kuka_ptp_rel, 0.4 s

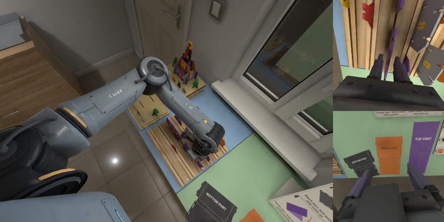R joints -35 129 8 125 -46 9 144, 370 -385 254, 0 0 -100, 0 -100 0, 94. L joints 79 14 -114 94 -65 -13 71, 399 50 78, 0 1 -100, 99 -15 0, 28. Torso joints 549. Base. Head 47 63. Camera 203 47 837, 31 34 -89, 74 -68 0

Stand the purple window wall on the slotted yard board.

L: PTP_REL {A1 -0.70, A2 -0.24, A3 -0.39, A4 -0.94, A5 0.67, A6 -0.29, A7 -0.68}
L: GRIP(0.1)
